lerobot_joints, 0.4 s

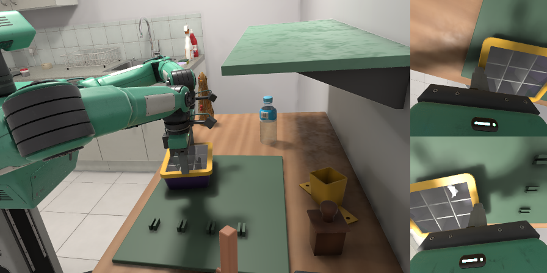R joints 112 16 -108 101 -71 76 -107, 530 7 88, 2 0 -100, 10 -100 0, 0. L joints 97 48 -89 116 -84 93 -106, 512 200 88, 1 0 -100, 10 -100 0, 0. Torso joints 573. Base. Camera 722 -713 514, -16 90 -41, 99 13 -10
{"right_j1.pos": 112.2, "right_j2.pos": 16.3, "right_j3.pos": -107.6, "right_j4.pos": 100.5, "right_j5.pos": -71.5, "right_j6.pos": 75.5, "right_j7.pos": -106.9, "right_grip.pos": 0, "left_j1.pos": 96.8, "left_j2.pos": 48.1, "left_j3.pos": -89.0, "left_j4.pos": 115.9, "left_j5.pos": -84.2, "left_j6.pos": 93.3, "left_j7.pos": -106.4, "left_grip.pos": 0, "t1.pos": 573.5, "forward.pos": 0.0, "left.pos": 0.0, "turn_left.pos": 0.0}

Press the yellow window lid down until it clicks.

{"right_j1.pos": 111.4, "right_j2.pos": 16.1, "right_j3.pos": -108.1, "right_j4.pos": 100.4, "right_j5.pos": -72.0, "right_j6.pos": 75.0, "right_j7.pos": -107.0, "right_grip.pos": 0, "left_j1.pos": 95.9, "left_j2.pos": 48.0, "left_j3.pos": -89.5, "left_j4.pos": 115.8, "left_j5.pos": -84.8, "left_j6.pos": 92.7, "left_j7.pos": -106.5, "left_grip.pos": 0, "t1.pos": 571.7, "forward.pos": -0.1, "left.pos": 0.0, "turn_left.pos": 0.0}
